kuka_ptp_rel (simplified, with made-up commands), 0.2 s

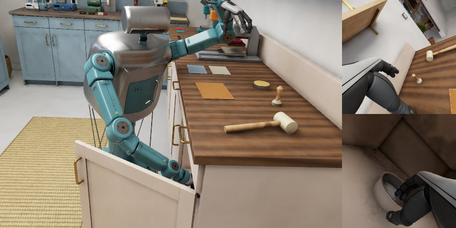R joints 65 15 -85 50 -14 2 71, 646 -30 47, 24 25 -94, 67 66 34, 39, tips 15 20 124, 21 74 126, 4 74 125. L joints 137 40 -50 103 74 -115 52, 539 220 745, 26 0 -97, -97 0 -26, 96, tips 15 12 123, 21 -106 124, 4 -106 125. Torso joints 82. Camera 1200 -938 965, -59 68 -44, 73 68 6

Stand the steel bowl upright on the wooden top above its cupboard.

R: PTP_REL {A1 -0.80, A2 -2.15, A3 1.58, A4 -3.56, A5 -0.63, A6 1.08, A7 -0.98}
R: GRIP(39.3)
